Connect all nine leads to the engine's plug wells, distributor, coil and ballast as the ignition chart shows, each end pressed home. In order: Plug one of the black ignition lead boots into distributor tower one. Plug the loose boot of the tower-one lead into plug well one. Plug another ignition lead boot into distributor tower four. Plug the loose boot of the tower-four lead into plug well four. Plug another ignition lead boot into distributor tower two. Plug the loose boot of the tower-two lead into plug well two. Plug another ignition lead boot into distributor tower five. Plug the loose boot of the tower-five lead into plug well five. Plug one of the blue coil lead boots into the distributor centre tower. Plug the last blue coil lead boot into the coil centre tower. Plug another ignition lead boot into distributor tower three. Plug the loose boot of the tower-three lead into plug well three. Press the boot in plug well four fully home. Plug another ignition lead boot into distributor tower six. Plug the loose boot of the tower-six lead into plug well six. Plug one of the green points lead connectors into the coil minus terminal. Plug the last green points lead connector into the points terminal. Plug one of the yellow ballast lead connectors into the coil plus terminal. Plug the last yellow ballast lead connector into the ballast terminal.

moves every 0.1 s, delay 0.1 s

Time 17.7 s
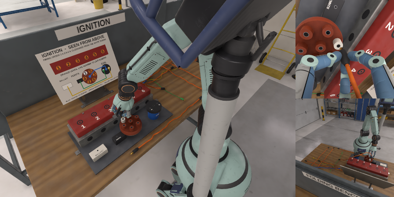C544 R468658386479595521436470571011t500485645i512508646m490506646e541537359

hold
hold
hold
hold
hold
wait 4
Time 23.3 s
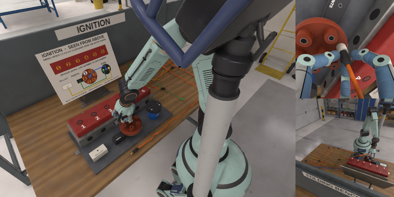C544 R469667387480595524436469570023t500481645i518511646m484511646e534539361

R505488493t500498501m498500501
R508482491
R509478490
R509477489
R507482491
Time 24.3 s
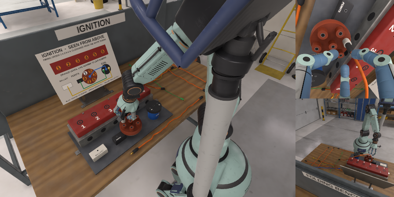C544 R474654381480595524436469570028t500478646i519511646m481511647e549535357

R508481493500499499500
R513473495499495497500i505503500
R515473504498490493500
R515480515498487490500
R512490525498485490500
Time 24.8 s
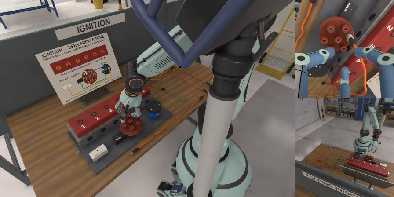C544 R480644379483596522429473565042t500470646i525514646m475514647e559534354

R512499535498485490500
R515505543498485490500
R517507547499485491500
R518509549499486492500
R520511548499486492500
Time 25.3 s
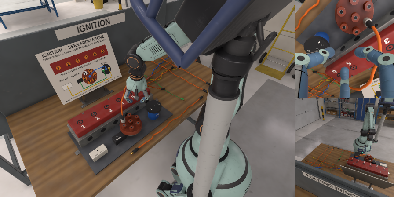C544 R488644399495599514410490542042t500470646i525515647m475514647e554534355

R522511549499486493500
R522510548499487495500
R523511548499486495500
R522511547500486496500
R522512547500485497500
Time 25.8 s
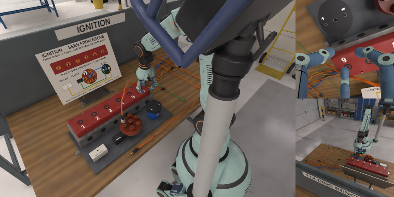C544 R500649424503600509402501517042t500470646i525515647m475514647e545537366

R522514547499484497500
R521517547499483497500
R520522546498483498500
R520525543498483498500
R520529540498482498500
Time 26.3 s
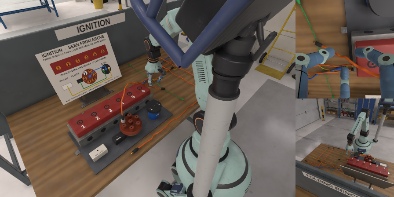C544 R511658450504600506401505487042t500470646i525515647m475515647e539544383

R519533537498483499500
R519537532498485499500
R518541525499488500500
R514539517500493500500
R510533509500497500500
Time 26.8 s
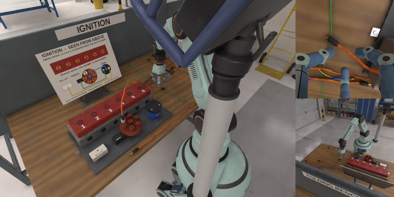C544 R522678469504600502409504458042t500470646i525515647m475515647e537559407

R505522503
R502511500
hold
R500500500
hold
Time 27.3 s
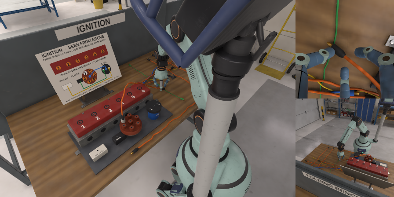C544 R524686470504600502410505457042t500470646i525515647m475515647e537562410

R501503502
R504510504501500499500
R505513505
R504511504
R504509502
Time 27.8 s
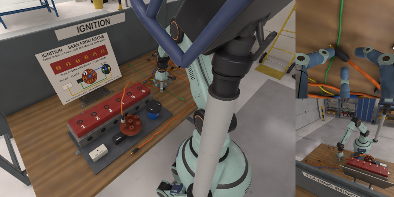C544 R526690472505600503410506457042t500470646i525515647m475515647e537564412

R503507501
R502505500
hold
hold
hold
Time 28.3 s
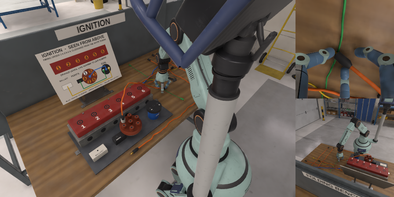C544 R527692472505600503410506457042t500471646i525515647m475515647e537566414

hold
hold
R500501500t500500501
hold
hold
hold
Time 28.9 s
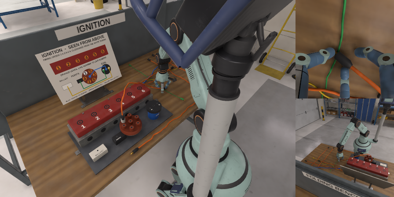C544 R527692472505600503410506457042t500471647i525515647m475514647e537566414

Ri498499501m502499501
hold
Ri498499501m502499501
Ri498499501m502499501
Ri498498500m503498500
Ri497498500m504498500
Ri497498500m504498499
Ri497498500m504498499
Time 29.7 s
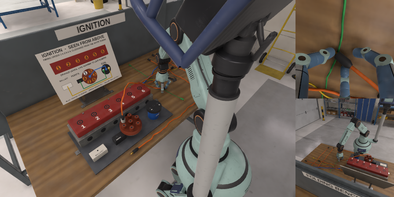C544 R527692472505600503410506457036t500471647i522512648m479512648e537566414

Ri496498500m504497499
Ri496498499m504498499
Ri496498499m504498499
Ri496498499
R499501500500500499500m502499500
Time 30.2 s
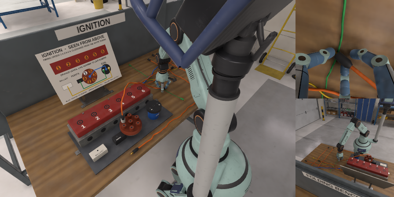C544 R527692472505600503410506457027t500471647i516509647m485509647e537566414

R499501499502500494500i498499500m501499500
R498501499505500489500
R496500499507500487500
R496499499507500486500
R497499499507500485500
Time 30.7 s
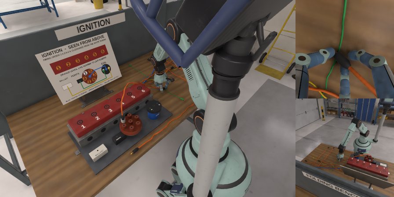C544 R527692472522597510413524458025t500470647i514508647m486508647e531567411

R497500499507500486500
R497500499507500486500
R497499498507500485500
R498500498507500485500
R498500499507500486500
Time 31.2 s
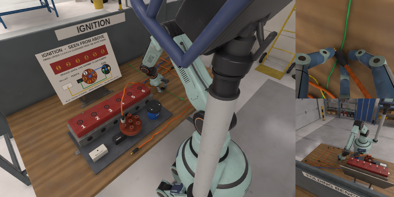C544 R526692472545587521422549462024t500470647i514508647m486508647e523570410

R499500500505500492500
hold
R500500500500500499500
hold
hold
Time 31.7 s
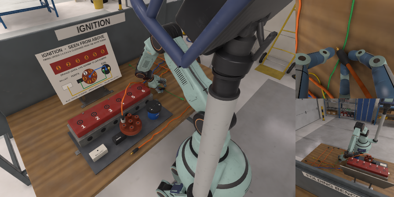C544 R526691472555579527429562466025t500470647i514508647m486508647e518574410

hold
Rt500504501i498499500m502499500
hold
Rt500504500
Rt500506499i497498498m503498499
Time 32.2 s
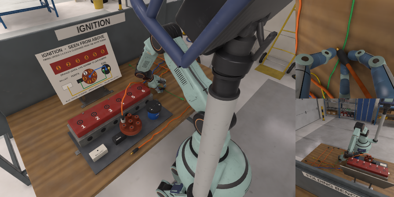C544 R526692472555579527429562466021t500474648i513508647m487507647e518574410

Rt500506499i496497498m504498499
Rt500506499i495497497m505498498
Rt500506499i495498498
Rt500506499
Rt500507498i495499498
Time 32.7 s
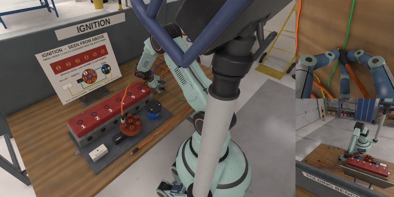C544 R526692472555579527429562466015t500480647i512507647m488507647e518574410

hold
hold
R500492500t500507497i493495496m508495496
R499482500500499500500t500512494i486491492m515491491
R495471497499498500500t500516492i480487487m520487486
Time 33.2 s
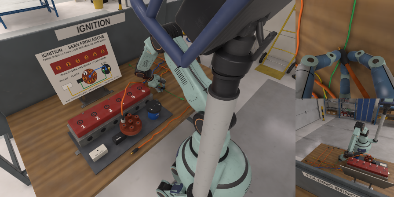C544 R526689472555579527429562466013t500483647i512508647m488507647e519573409

R490464494497497500500i480488487m520488487
R482461488495494501500m519489488
R474462482493490502500
R469465478491488503500
R467467475490488503500
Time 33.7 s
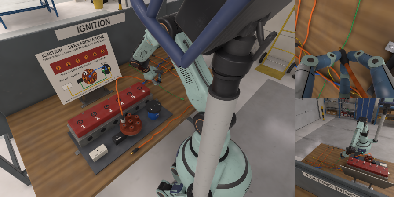C544 R516670465550583527433556452011t500484646i511507646m489506646e522560399

R466471474490487503500
R465473473489486503500
R464475471489487504500
R462477470489487504500
R462480471489487504500
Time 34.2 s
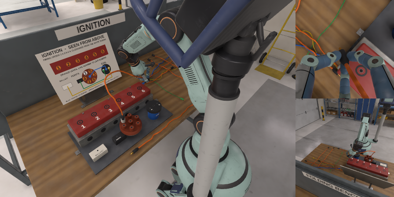C544 R496654450538590521445540427011t500484646i511507646m489506646e524552386

R461483472488487504500
R459484471488488504500
R459486470488489504500
R459488470489489504500
R459489470489489504500t500515493i480489487m519491488
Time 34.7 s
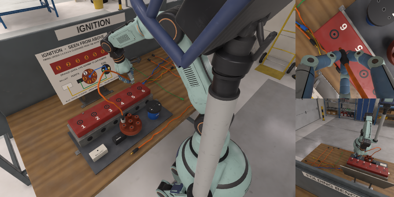C544 R474645433528596509462519409011t500484646i511507646m489506646e521550381

R460489470489490504500
R460488469489490504500
R461487468489489505500
R461487467490488505500
R460488467490488505500
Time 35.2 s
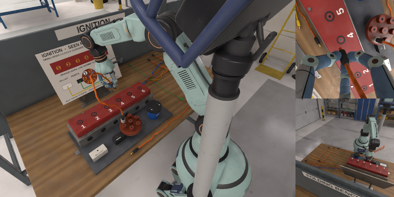C544 R452638416520598495482498402011t500484646i511507646m490507646e514554378

R460491468490488505500
R460494468490487505500
R461498468489486505500
R463503469489486505500
R465508470489486505500
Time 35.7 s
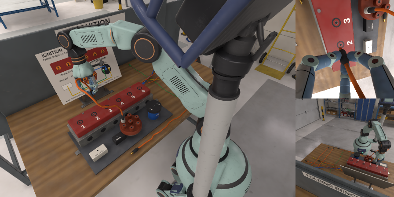C544 R430635397515597481508479402011t500484647i511507646m490507646e502563377

R468513470490486506500
R471519470490486506500
R479528474492489504500
R486537479494493503500
R494536487496497502500
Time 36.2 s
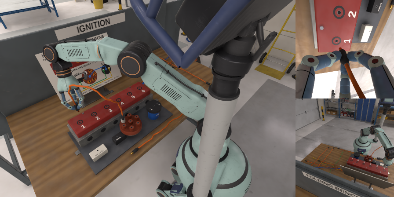C544 R415648380513594467534465413011t500484647i511507646m490507646e488579375

R500528493
R502515497500500501500
hold
R500500500
Rt500514493i479490487m519491489
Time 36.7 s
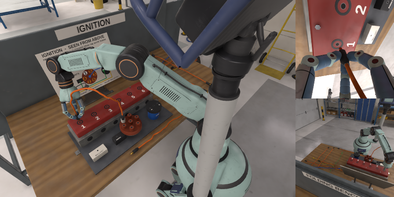C544 R415656379512593466535464414011t500484647i511507646m490507646e488579375

R500501500
R500504500502500501500
R499508501504500502500
R499508501
R500505500
R500505500501500500500
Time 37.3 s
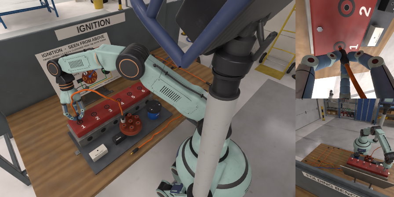C544 R414658379511595469536468412011t500484646i511507646m489507646e488579374

R500505500
R500506500
R500507500
R500508500
R500510500
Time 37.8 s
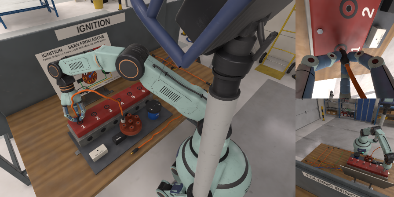C544 R414661379511595470536468412011t500485646i511508646m490507646e488579374

R500510500
R500511500
R500513500
R500513500
Rt500513494i482487488m518487488
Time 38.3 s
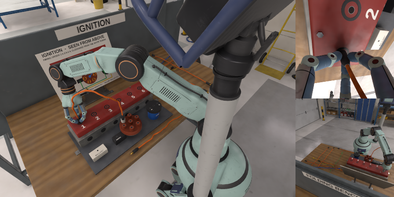C544 R414664379510595470536468412011t500486645i510509646m490509646e487580374

R500510499
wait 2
R500506499
R500503499
R500500499
R500498499
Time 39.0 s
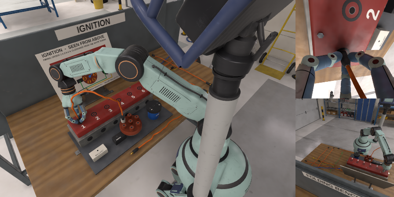C544 R414664379511595470536468412011t500486645i511509646m490508646e487580374

R500498499
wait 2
Rt500507497i490494495m509494495
Rt500501500i499500500m501500500
Rt500498500i502501500m498501500
Rt500496499i503502499m497502499
Rt500494499i506503499m493504499
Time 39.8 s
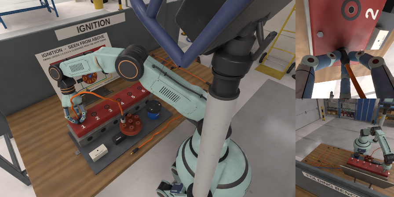C544 R414663379511595470536468412016t500483646i513509647m488509647e487580374

Rt500493500i506502500m493503500
Rt500498501
Rm498500500
R499498502
R498494505
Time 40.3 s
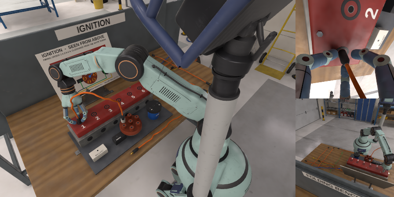C544 R414663379511595470536468412028t500478647i519511647m481512647e487580374

R497488508
R496482511
R496478513
R495477514
R496483511
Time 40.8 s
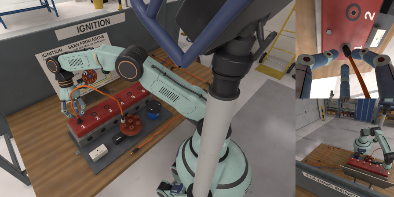C544 R412655384511595470536468412027t500478647i519511647m482511646e487581376

R498493505
hold
hold
hold
R500500500
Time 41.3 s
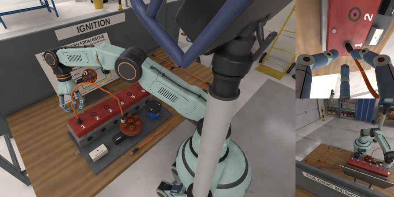C544 R411651386511595470536468412027t500478647i519511647m482511646e486583377

hold
R500498502t500494500i505503500m494503500
R499488509500502500500t500492500i507503500m493503500
R499479519500504499500m494503500
R505480532502509497500
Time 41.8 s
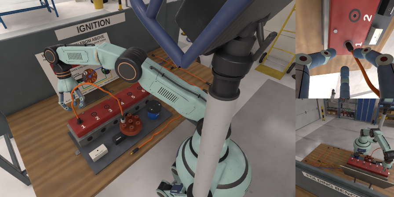C544 R411646390510595470533468411040t500471647i525514647m476514646e486586379

R513485542503514496500i501501500
R521492545503514497500
R526498546503513497500
R529503544503511497500
R530507543503510498500
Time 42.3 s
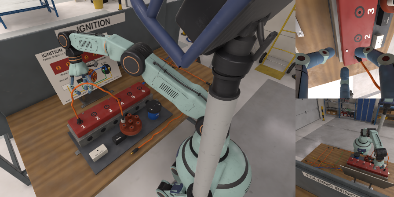C544 R421642412509596472511472405043t500470647i526515647m474515646e490584387

R532508541503509498500
R533509540503509498500
R532511539504509498500
R533512539504509499500
R533513539504509499500
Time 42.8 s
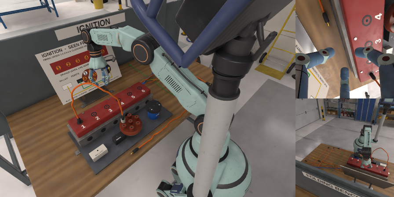C544 R440648436507597477491477403043t500470647i526515647m474515646e503576397

R533513539504509499500
R532513538504509499500
R532514538505510499500
R532514538505510499500
R532514538505509499500
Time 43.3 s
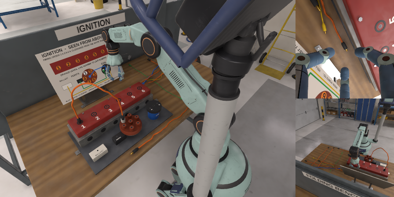C544 R456655456505598482475484405043t500470647i526515647m474515646e509575403

R533514538505509499500
R533514538505510499500
R533514537505510499500
R534515537505510499500
R535514536505510499500
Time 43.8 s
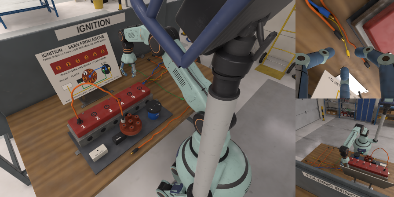C544 R474663477504599490457492410043t500470647i526515647m474515646e517578412

R535513535505510500500
R536513535505509500500
R537513534506509499500
R537514533506509499500
R534512530505509500500
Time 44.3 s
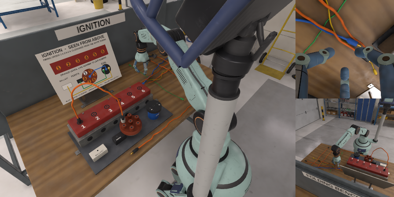C544 R494671496504600498441501419043t500470647i526515647m474515646e525583421

R528510525504507500500
R521507519504505500500
R511504510502503500500
hold
hold
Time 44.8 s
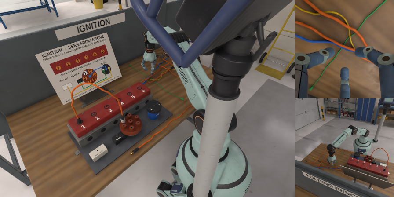C544 R506675506503600503433504426043t500470647i526515647m474515646e531587426

R499500499501500500500
R500500500
hold
R500500500
hold
B500499500
B498495500
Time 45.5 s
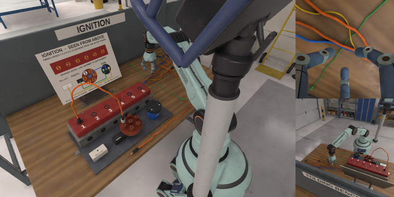C544 R506674506503600504433505426043t500470647i526515647m474515646e531587426

B496489500
B495484500
B494479500
B492474500
B491471500
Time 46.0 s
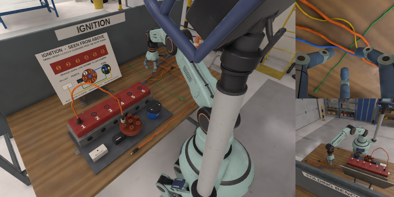C544 R511674510503600504433505426043t500470647i526515647m474515646e537587430

B490468500
B489466500
B489465500
B489464500
B489465500
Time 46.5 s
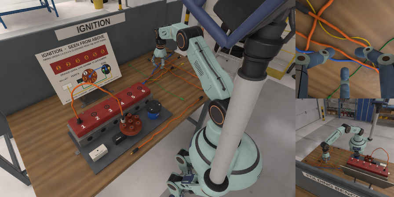C544 R528674522503600504433505426043t500470647i526515647m474515646e555587443

B490466500
B490469500
B491472500
B492476500
B494480500
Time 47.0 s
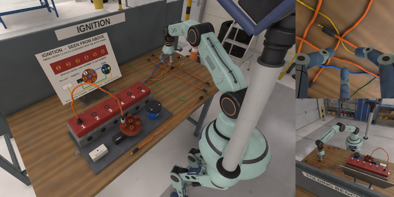C544 R542675532503600504433505426043t500470647i526515647m474515646e567587452

B495484500
B497490500
hold
hold
hold
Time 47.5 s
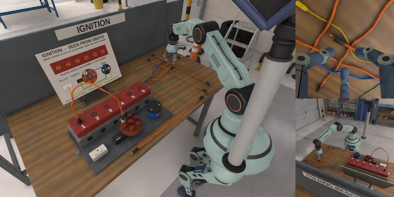C544 R548675537503600504433505426043t500470647i526515647m474515646e573587456

hold
hold
hold
hold
R502510501
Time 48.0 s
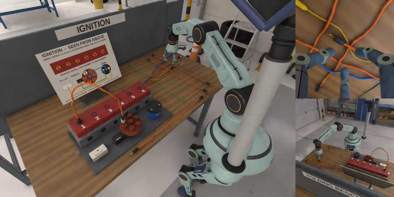C544 R548674537503600504433505426043t500470647i526515647m474515646e573587456

R504521503
R504525504
R503523503
R502514501
hold
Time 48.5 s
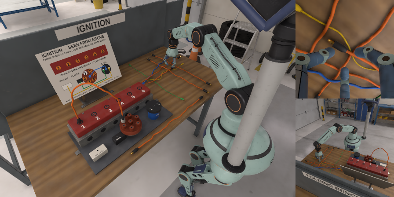C544 R549685538503600503433505426043t500470647i526515647m474515646e573592459

hold
hold
R502507503500501500500
R505514506
R505515506
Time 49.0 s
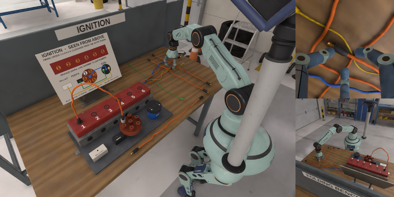C544 R550687539503600504433505426043t500470647i526515647m474515646e573593459

R504511504
R503507503
R502506502
hold
hold
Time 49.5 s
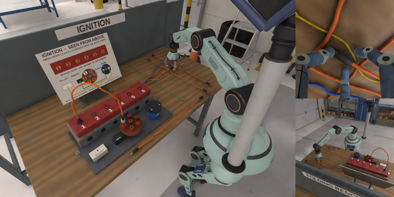C544 R552692541503600504433505426043t500471646i526515647m474515646e574598461

hold
hold
hold
hold
hold
hold
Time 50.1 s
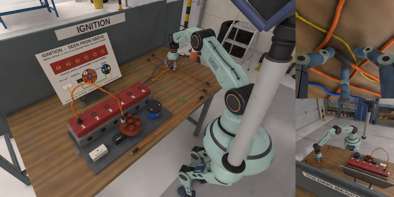C544 R552692541503600504433505426043t500471646i526515647m474515646e574598461

hold
hold
hold
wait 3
R500501500
hold
